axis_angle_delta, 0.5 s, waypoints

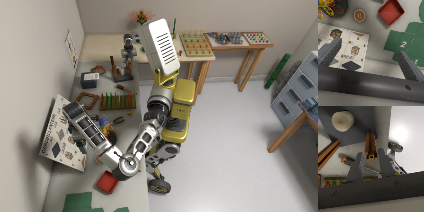R 395 -422 968, 0 0 -100, -86 -51 0, 28. L 335 396 1140, 0 0 -100, -33 94 0, 110. Base. Camera -47 785 1925, 9 -65 -76, -98 -20 5

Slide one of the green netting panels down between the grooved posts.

right position: 2.2 7.8 2.5; rotation: -0.73 0.67 0.14 0.4
left position: 0.0 0.0 0.0; rotation: 0.56 0.37 -0.74 0.7
base: 0.0 0.0 0.0
